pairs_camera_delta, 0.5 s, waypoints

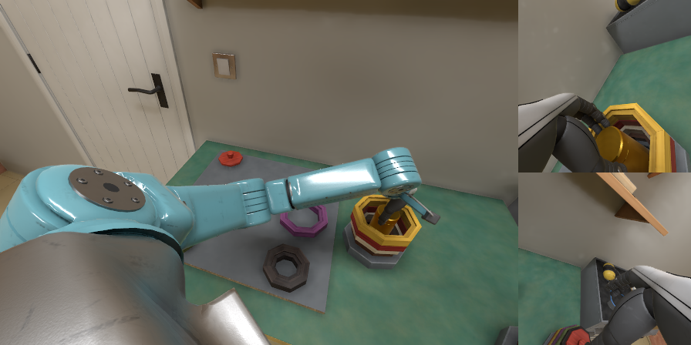R 444 -16 166, 0 75 66, 80 -39 45, 96, tips 15 -12 123, 21 106 124, 4 106 125. L 329 101 597, 1 74 68, -74 46 -49, 56, tips 14 -10 124, 22 -82 126, 4 -82 126. Base. Camera 617, 0 -75 -66

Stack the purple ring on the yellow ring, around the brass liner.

R: position x=+0 y=+0 z=+0 | L: position x=-67 y=-49 z=+33 rotation rx=-0.3 ry=+0.6 rz=+1.1 grip=+6 thumb thumb_x=+1 thumb_y=+2 thumb_z=+0 index index_x=+0 index_y=-3 index_z=+0 middle middle_x=+0 middle_y=-3 middle_z=+0 | base forward=+0 left=+0 turn_left=+0.0
